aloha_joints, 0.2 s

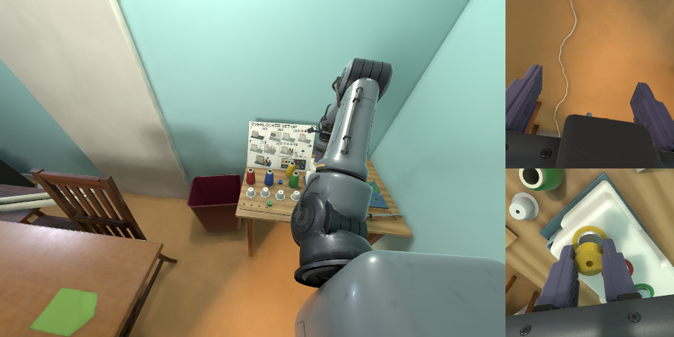R joints 28 129 -119 80 -6 43 -78, -136 -789 219, 0 0 -100, -55 -83 0, 27. L joints 15 -9 -29 82 -1 -99 32, 463 -7 9, 0 0 -100, 0 -100 0, 94. Torso joints 412. Base. Head -86 44. Camera 166 -82 800, 5 -72 -69, -100 -7 0
[0.264, -0.156, -0.513, 1.425, -0.021, -1.731, 0.555, 1.00, 0.484, 2.250, -2.076, 1.401, -0.104, 0.757, -1.369, 0.28, 0.412, 0.000, 0.000, 0.000, -1.501, 0.765]

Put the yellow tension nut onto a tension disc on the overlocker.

[0.264, -0.157, -0.513, 1.425, -0.021, -1.731, 0.555, 1.00, 0.490, 2.243, -2.082, 1.399, -0.102, 0.751, -1.368, 0.00, 0.412, 0.000, 0.000, 0.000, -1.501, 0.765]
